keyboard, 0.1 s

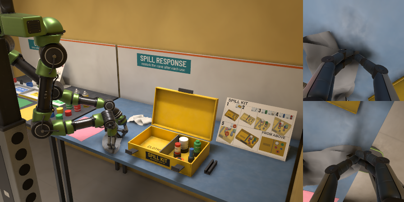R -243 874 1424, 0 100 0, -14 0 -99, 0, tips 0 3 142, 12 13 146, -12 16 145. L -220 898 1596, -3 100 0, 100 3 -5, 3, tips 0 11 145, 12 -8 147, -12 -10 147. Base. Camera 1736, 0 38 93, 100 1 0

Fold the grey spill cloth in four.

L> x3 thumb 0 -3 -1 index 0 1 -1 middle 0 1 0
